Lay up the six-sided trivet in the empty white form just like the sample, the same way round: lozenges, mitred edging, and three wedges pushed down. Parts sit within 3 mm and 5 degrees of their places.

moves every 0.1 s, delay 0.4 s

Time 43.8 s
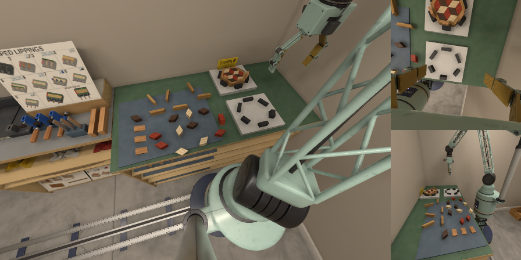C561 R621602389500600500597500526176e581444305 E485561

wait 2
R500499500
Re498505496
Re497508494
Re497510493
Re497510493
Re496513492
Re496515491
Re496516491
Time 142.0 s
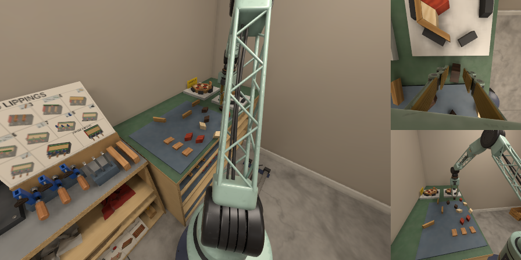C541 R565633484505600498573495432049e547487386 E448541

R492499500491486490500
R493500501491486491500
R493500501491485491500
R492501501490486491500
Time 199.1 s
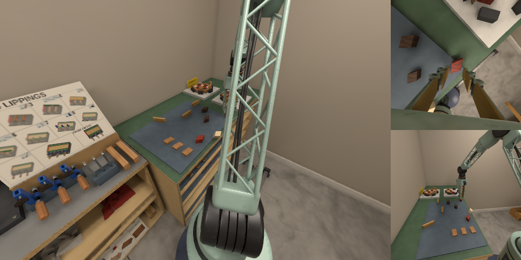C541 R570634455499600493600500495047e552475371 E448541

hold
R500500500
R500500500500500500483
hold
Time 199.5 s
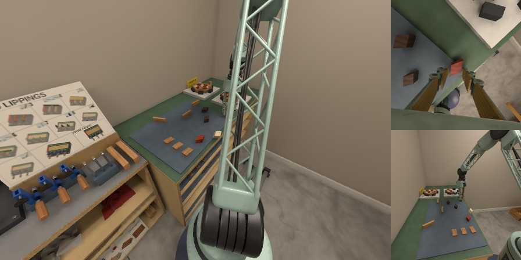C541 R570637455499600493600500495047e552476373 E448541

R500500500
hold
hold
hold
R500500500500500500494
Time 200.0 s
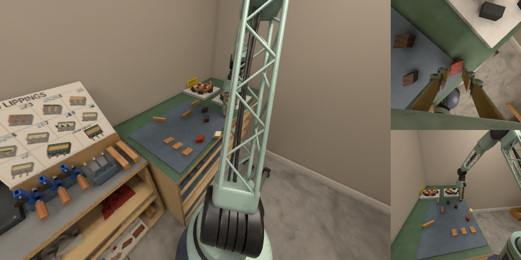C541 R570637455499600493600500495036e552476372 E448541

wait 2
R500494500
R500486500
R500477500500499500500
R501473502500497500500
R505473510500492501500
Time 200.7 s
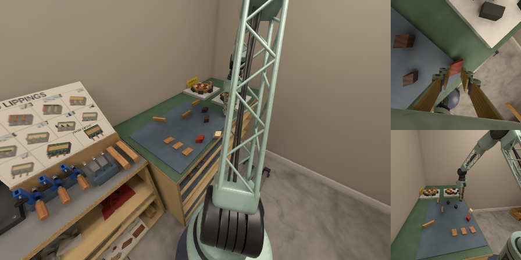C541 R570637455499600493600500495035e552476372 E448541

R510476521501486501500
R514484529502483501500
R516491534502482501500
R518495537503481500500
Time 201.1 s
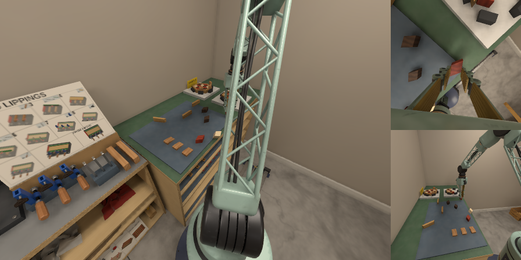C541 R570626456500600494600500499035e551472367 E448541

R518498538504481500500
R517499537504481499500
R518501537505481499500
R518501538505481499500
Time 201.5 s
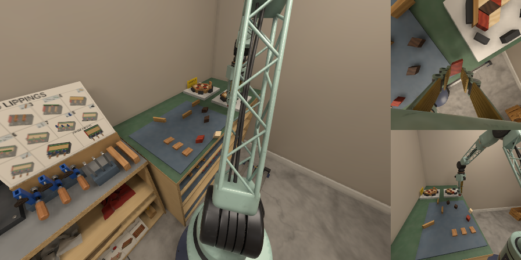C541 R577619471499600496596502529035e555478373 E448541

R518501538504481499500
R517502538504482499500
R518502537504482499500
R518501538505481498500
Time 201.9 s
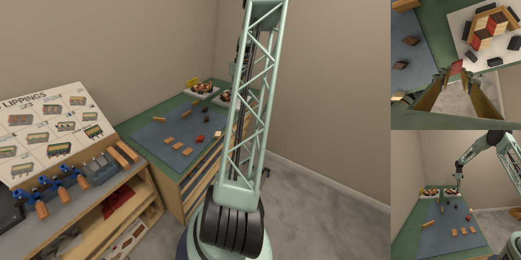C541 R584619485500600499585501553035e559486383 E448541

R518502538505481498500
R518502538505481498500
R518503538504481498500
R518503537504482498500
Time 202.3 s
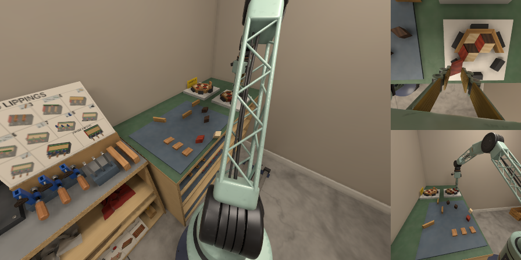C541 R593618503500600503564498577035e563497392 E448541

R518504537504482498500
R517504535505482497500
R514506532504485497500
R510506523504489498500
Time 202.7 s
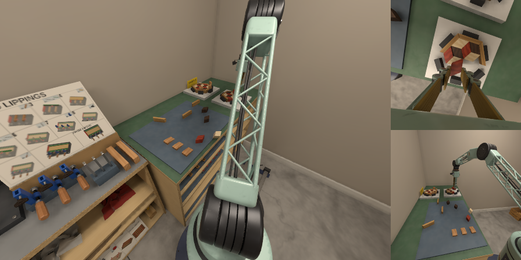C541 R599619518501600506542494591035e568511403 E448541

R506507514503493499500
R503503505502497499500
R500501502
hold
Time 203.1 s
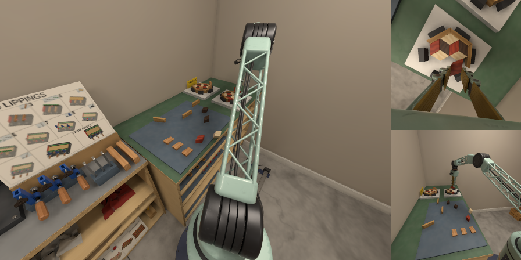C541 R606620531501600510518490598035e572526411 E448541

hold
R500500500
hold
hold
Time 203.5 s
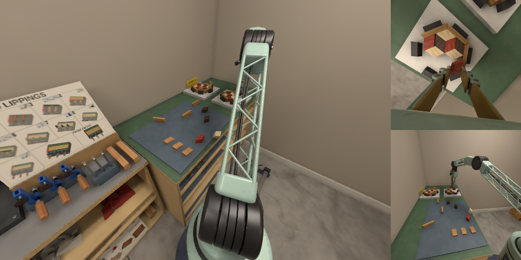C541 R607621534502599512514488598035e572526411 E448541

hold
R501503500
R502507499
R502513499
R501517500
R500517501
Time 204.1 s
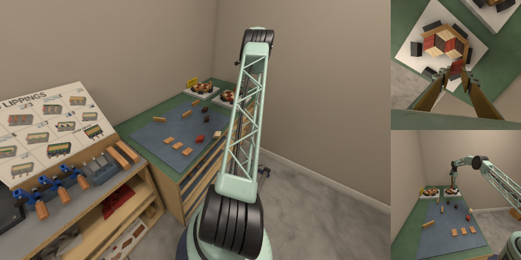C541 R607621534502599512514488598035e572526411 E448541

R499514501
R497510502
R496507504
R496504504
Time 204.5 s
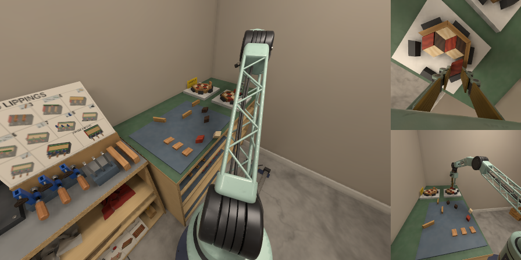C541 R608628534502599512514488598035e573528412 E448541

R497502503
hold
hold
hold
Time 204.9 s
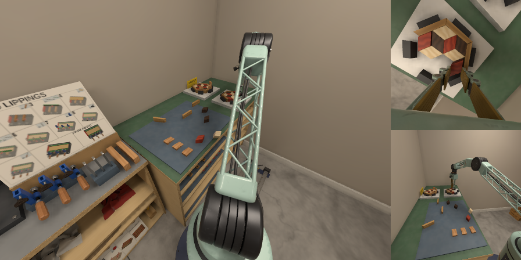C541 R606632535502599512514488598035e572530413 E448541

R499500500500500500512
hold
hold
hold
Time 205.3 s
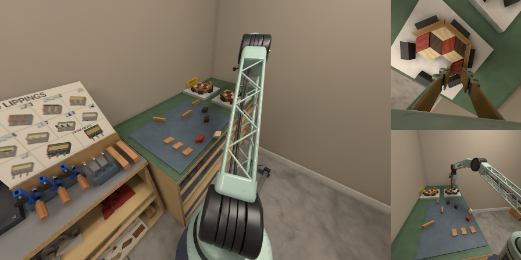C541 R606632535502599512514488598035e572530413 E448541

R501500501
R501500502
R501500504
R501500507
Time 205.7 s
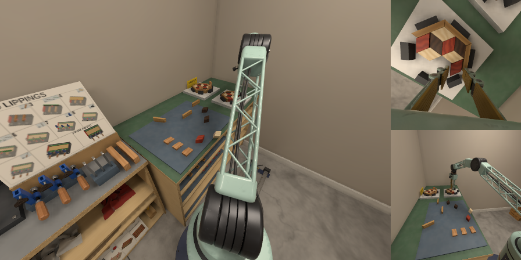C541 R605632535502599512514488598047e572530413 E448541

R501500506
R500501503
hold
hold
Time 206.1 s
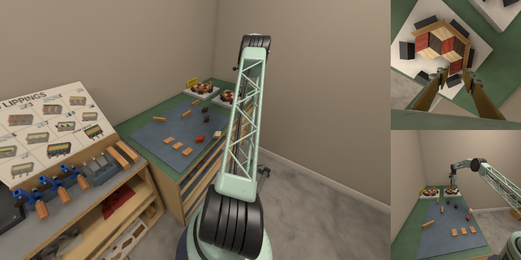C541 R606632537502599512514488598047e572533415 E448541

R500499499
R499497497
R499492497
R499487498
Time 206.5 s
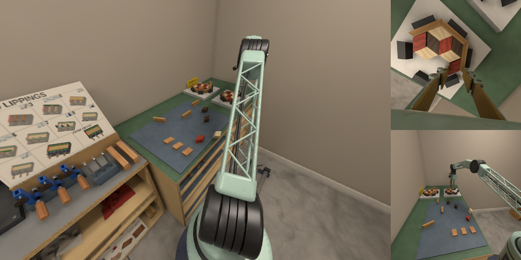C541 R606632538502599511514488598048e572534415 E448541

R492483494500499500500
R483482487499498500500
R471487477499497499500
R462494470498496498500
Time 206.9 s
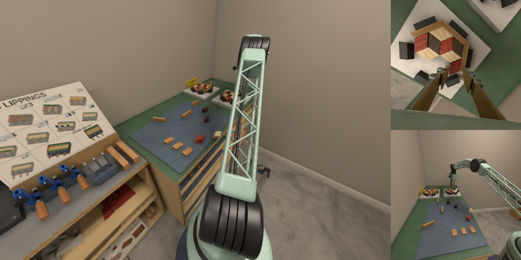C541 R606630537502599512514488598047e572531414 E448541

R457496466497496498500
R457498467497496498500
R457499467497496499500
R456498467496496499500
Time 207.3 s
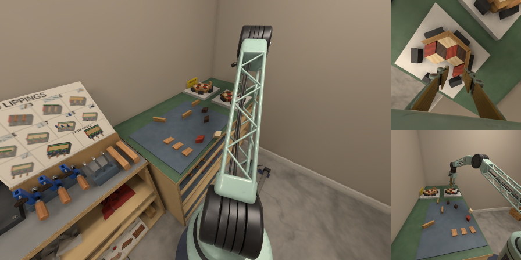C541 R596624529502599512510488599047e564514406 E448541

R457499466496496499500
R457500467496496499500
R457499467496496500500
R457500467496495500500
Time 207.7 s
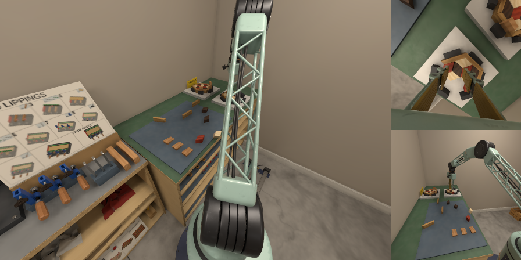C541 R577623515505599510504490599047e552498395 E448541

R458499467496496500500
R457500467496496500500
R457502468495496499500
R457502468495496499500
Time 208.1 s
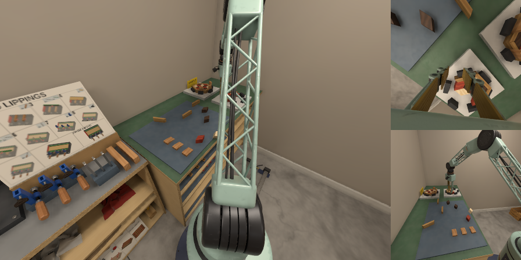C541 R558623499507599508497492600047e541486386 E448541

R460504470496496500500
R466505474497497500500
R477507482497498501500
R487508490497499501500
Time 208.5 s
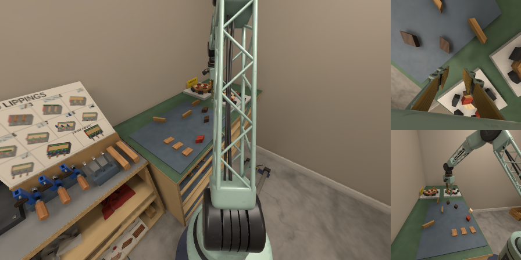C541 R540624485509599505490496599047e530479378 E448541

hold
R498501500
hold
hold
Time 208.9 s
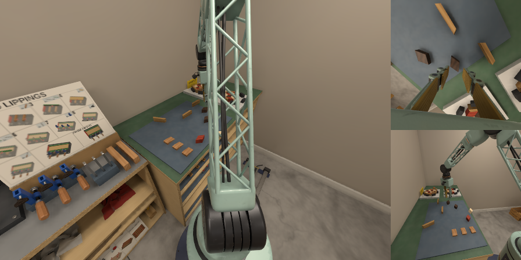C541 R527626474510599503486498599047e525476374 E448541

hold
hold
R500505501500499500500
R501511501
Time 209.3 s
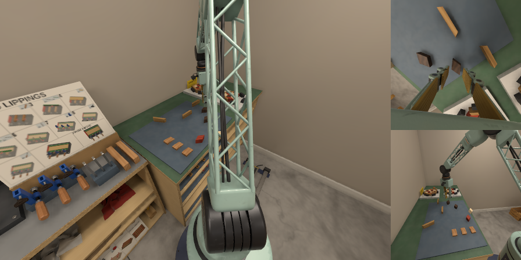C541 R526627474510600502486500599047e525477375 E448541

R501516501
R500518500
R499516500
R500512500500500500500
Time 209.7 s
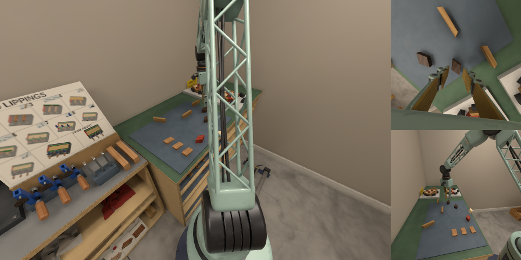C541 R526628474510600502485500599047e525478376 E448541

R500508500
R500505500
R500502500
hold
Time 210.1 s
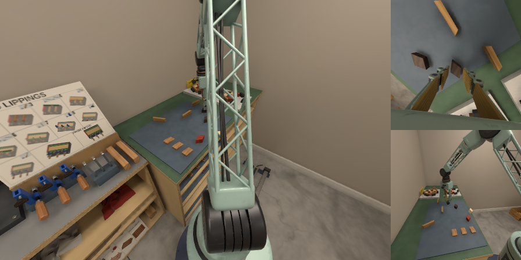C541 R526636474510600501485500599047e524480380 E448541

hold
R500500500500500500483
hold
hold
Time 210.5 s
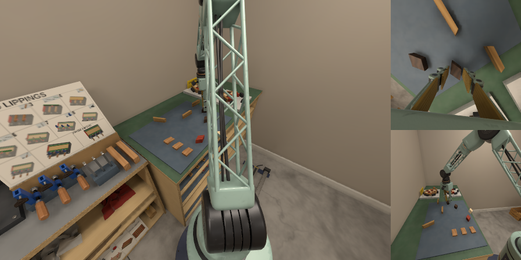C541 R526637474510600501485500599047e524481380 E448541

hold
hold
hold
R500500500500500500494
hold
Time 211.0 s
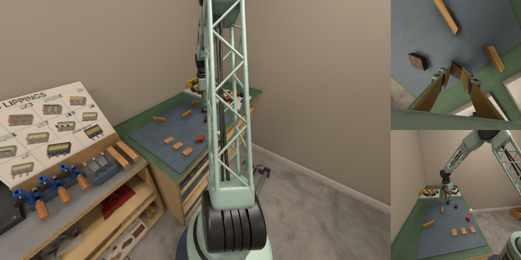C541 R526637474510600501485500599035e524481380 E448541

hold
R500493500
R500486500
R500477500
R502473502
R513470508501502501500
R526473516502504501500
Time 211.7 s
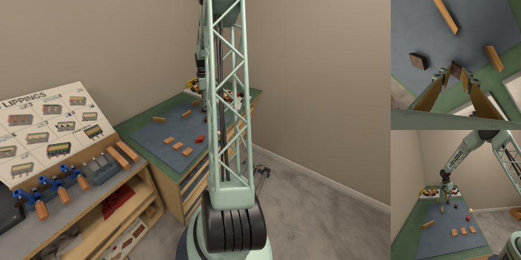C541 R526634474510600501485500599035e525480379 E448541

R537480523502505502500
R542489528502505501500
R546496530503504501500
R546499530504504500500
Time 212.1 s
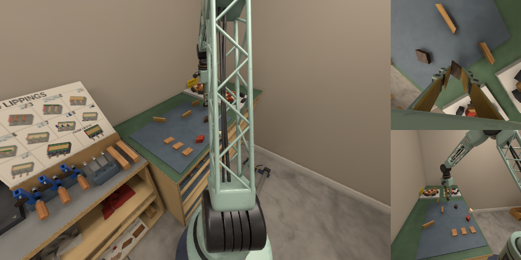C541 R534621479508600503489498599035e528476375 E448541

R546500529505505500500
R545501529505505500500
R547501530505505500500
R547501530504505501500
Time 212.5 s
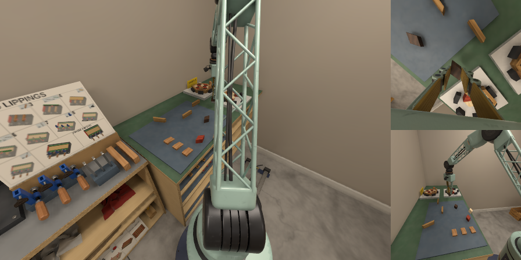C541 R551618491506600505495496600035e539482381 E448541

R546501530504504501500
R546502530505504500500
R546502530505505500500
R546503529505505500500
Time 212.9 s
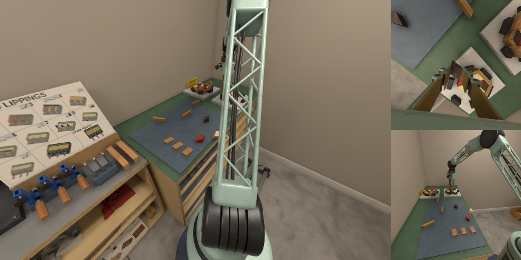C541 R573618505504600509504491600035e550490388 E448541

R542504527504504501500
R537505524504504501500
R527506518504503500500
R516506510
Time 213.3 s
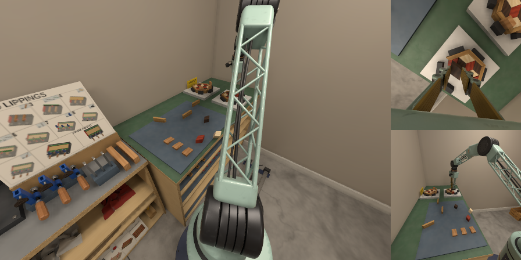C541 R593619518502599513510487599035e561501396 E448541

R506503505
hold
hold
hold
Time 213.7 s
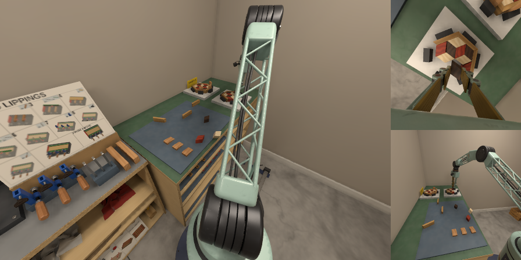C541 R603621524501599515514485598035e569510401 E448541

hold
R501505500500501500500
R501509501
R501514501
